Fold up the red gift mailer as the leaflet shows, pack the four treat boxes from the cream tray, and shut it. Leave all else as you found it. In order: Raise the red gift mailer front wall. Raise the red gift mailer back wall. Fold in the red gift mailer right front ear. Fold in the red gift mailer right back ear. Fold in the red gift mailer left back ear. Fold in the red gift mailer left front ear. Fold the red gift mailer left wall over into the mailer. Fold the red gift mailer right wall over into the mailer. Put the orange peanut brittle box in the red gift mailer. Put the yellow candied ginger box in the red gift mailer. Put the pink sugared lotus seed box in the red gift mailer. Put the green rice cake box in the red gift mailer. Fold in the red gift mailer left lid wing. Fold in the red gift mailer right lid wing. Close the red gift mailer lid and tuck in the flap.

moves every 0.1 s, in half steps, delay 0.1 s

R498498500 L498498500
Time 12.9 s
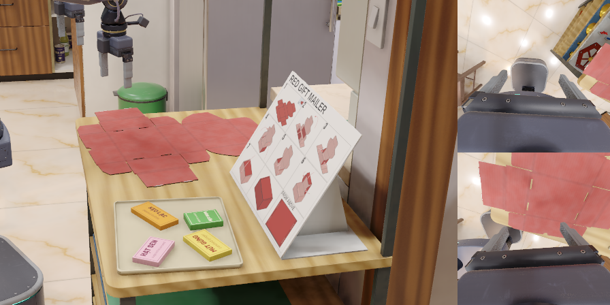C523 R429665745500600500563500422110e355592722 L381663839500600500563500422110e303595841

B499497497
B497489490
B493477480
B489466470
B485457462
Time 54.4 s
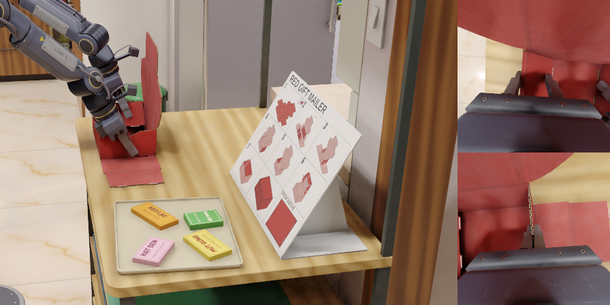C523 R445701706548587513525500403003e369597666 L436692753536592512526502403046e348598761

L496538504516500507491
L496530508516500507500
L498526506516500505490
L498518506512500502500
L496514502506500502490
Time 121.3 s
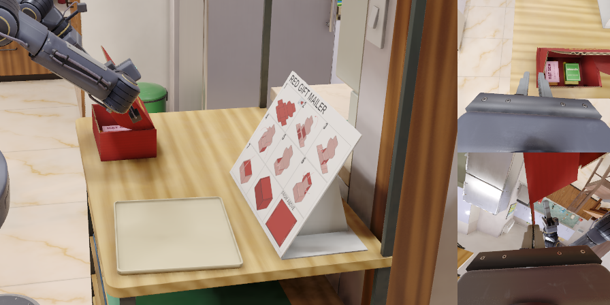C523 R432646710479507598417552479002e385595631 L413660760561578512514504401018e304596772

R474522493514500444500 L504428488523558523534
R472526493516500439500 L515430471525560525500
R476528493516500439500 L522446453523560523500
R480530493516500437500 L524464437523560523500
R482530495516500437500 L529492419523558523500
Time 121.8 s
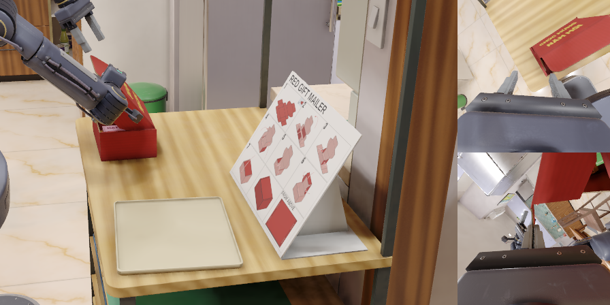C523 R426652709482504598450586488002e384595629 L415643757546589500461521410067e310594770

R484532495516500437500e518508509 L536514401523560525500
R488532496516500437500e522510513 L538528393523560525500
R490532496516500439500 L536532393523558523500
R492532498516500439500 L532544399519554521500
R496532498516500439500 L529558411517548517500
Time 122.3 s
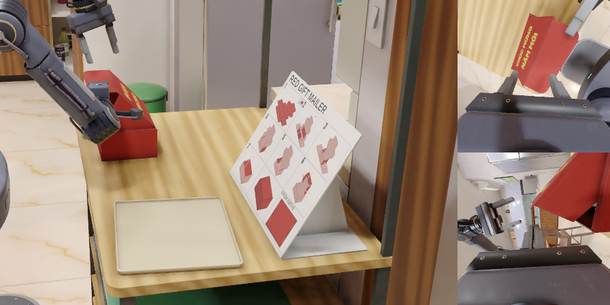C523 R423660708483499599505600502002e390598630 L424647732525597501416522450067e334588753

R498530500516500439500 L520578443512532510500
R502530500516500439500 L507592474504514504500
R504528502516502437500 L498578496500504502500
R504526502516502439512 L498548502
R504518502512502456500 L498522502e502500492
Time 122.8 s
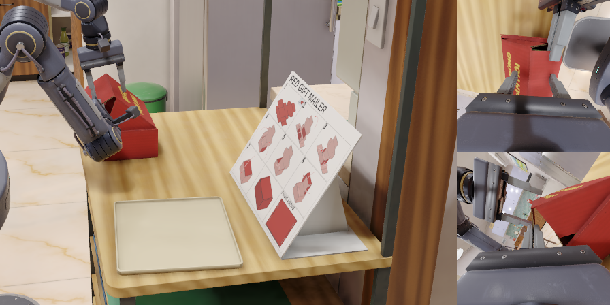C523 R423668708481495598557581515002e399604632 L428667719516599504405516475067e348590743

R500508502505500480500
R498500500
hold
hold
hold
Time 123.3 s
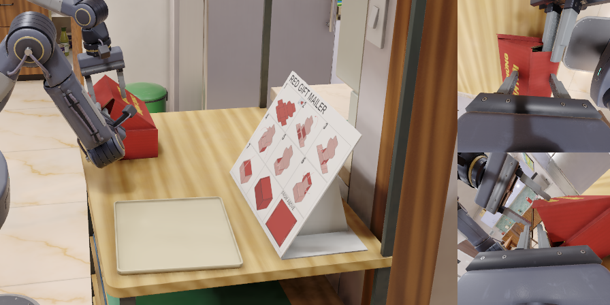C523 R424671708480494598572567519014e402606633 L428669719516599504405516475067e348590742

hold
R498498502
R498498504
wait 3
R507502460
R521508427498500504486e503504478
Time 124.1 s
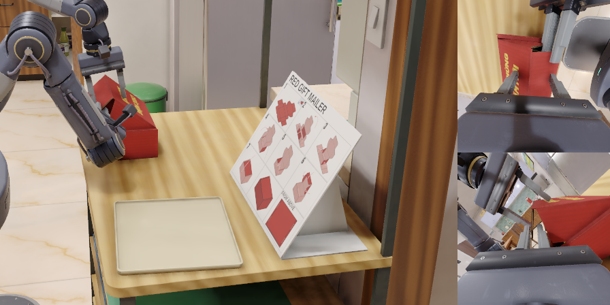C523 R424671708480494598572567519014e402606633 L428669719516599504405516475067e348590742

R550520438485504517500e508506492
R575532479471504531500
R590540507463504539500
R593544519458506543500
R593542523458508543500
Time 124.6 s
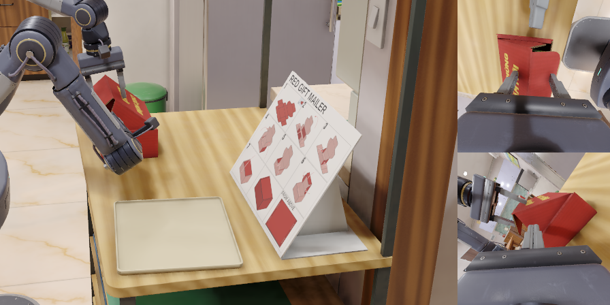C523 R439677698482507598558582504000e405609633 L428669719516599504405516475067e348590742

R591542523460508543500
R593542523458508545500e538544557
R587540529460508543500e540552563
R558532552469506533500
R523522575477506521500
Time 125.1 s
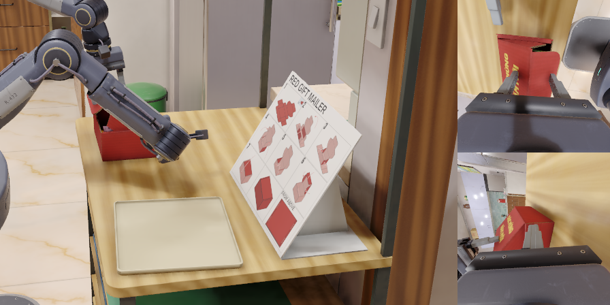C523 R463689704479535591521593469000e415619646 L428669719516599504405516475067e348590742

R491510590488504512500
R469502589 L498502500500500498500
R456498564 L504508502
R453498536 L512514504502500496500
R470498513 L516520505500500498500
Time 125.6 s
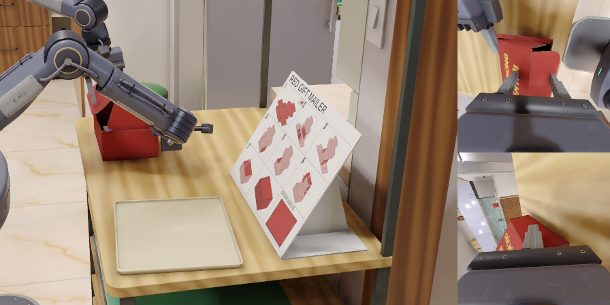C523 R461692724477542588510591459000e414620657 L429670719516599504405517475067e348590742

L518522503498500502500
L518520503498500506500
L516520505498500506500
L510520502500500500500
L504520502502500490497
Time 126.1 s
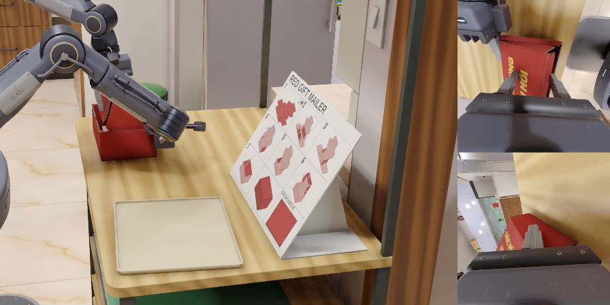C523 R458692726477542588510591459000e412618658 L433675720513599503404513475067e354592740

L498524500507500478500
L492526500507500472527
L488522498502500488500
L484518497498500510500
L482516495493500524500
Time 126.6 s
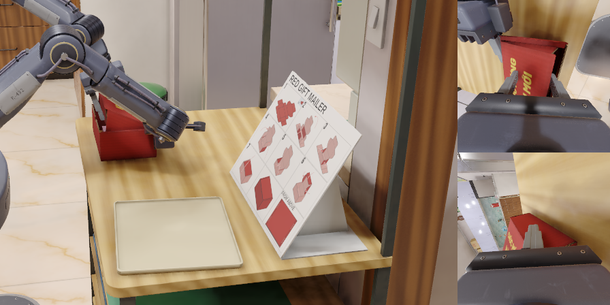C523 R458692726477542588510591459000e412618658 L432680720527596507407528476070e349590740

L480514495491500528500
L478514493493500530500
L478514495493500530500
L484514495493500528500
L492514500493498526500
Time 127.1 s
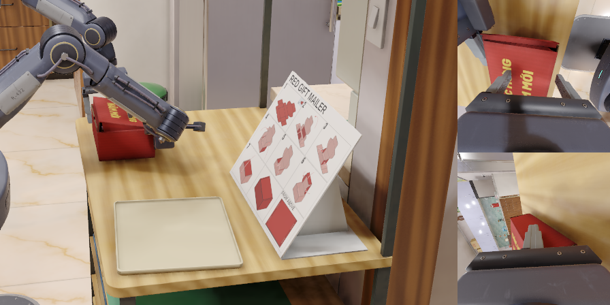C523 R458692726477542588510591459000e412618658 L428683718506600501403506475095e356593740

L494510500495500520500
L496506500498500512500
hold
hold
R513500468500500500540e506506494 L494472502498498504496
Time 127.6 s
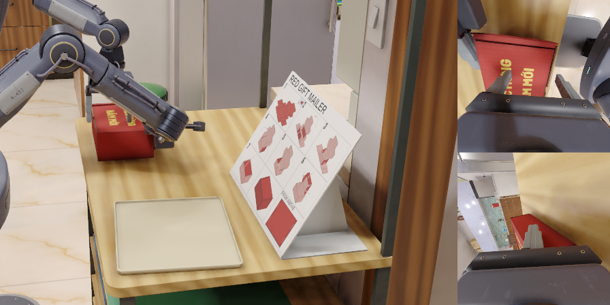C523 R458692726477542588510591459000e412618658 L427684718493600498404493475094e362596740

R530500437e515512481 L490440510500494504500
R537498419e519516469 L481430535500482500500
R531494419498500498500e515512469 L468444565502468496500
R515482418486500495500 L459456587502456496500
R497466422472500493538 L455466590504454496500
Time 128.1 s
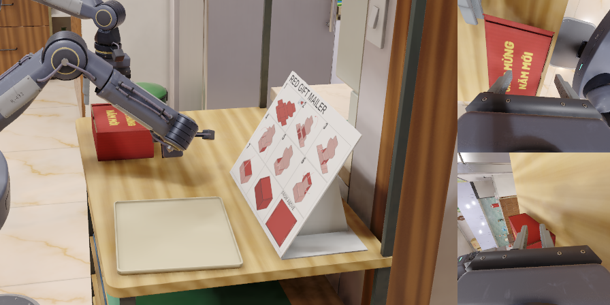C523 R465692711477543587511590458032e415620652 L424672726494600498408493462090e354592745

R477452429460500489500 L455470594504452496500
R460446441454498488500 L455470592504452496500
R454442444450498486500 L454470596504452496500
R454444448450500488500 L459474587504456496500
R456444450452500488500e416446509 L472482557502470498500
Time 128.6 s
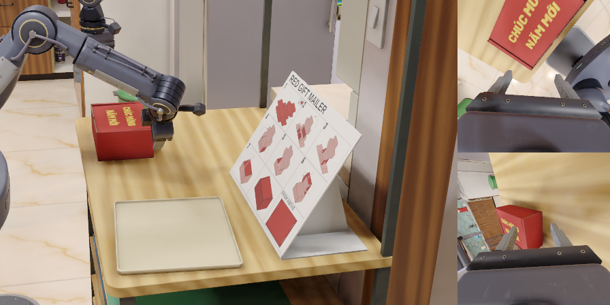C523 R459680693482572567518570431070e398604650 L413664750499600499432498426090e336589756

R460452457458500488500e428460509
R473468469470500493500
R485482481482500495500 L500500498
R492490492
hold
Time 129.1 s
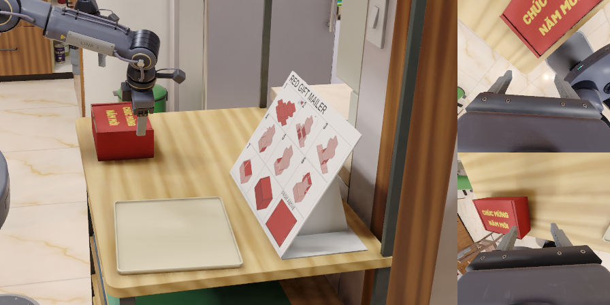C523 R451670683490590542523543413070e382594650 L409662758500600499443499418090e332589758

hold
hold
hold
hold
hold
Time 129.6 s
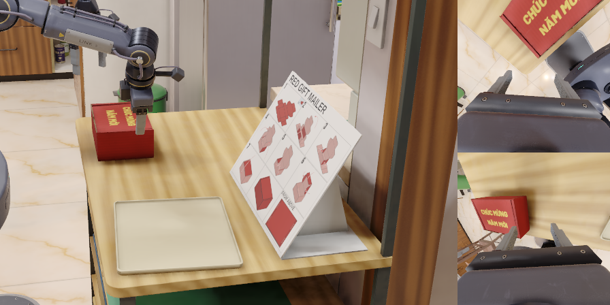C523 R450669683490591541523542412070e381594650 L409662758500600500443499418090e332589758

hold
hold
hold
hold
hold
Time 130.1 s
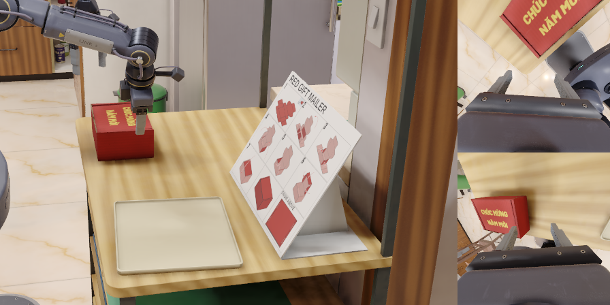C523 R450669683490591541523542412070e381594650 L409662758500600499443499418090e332589758

done
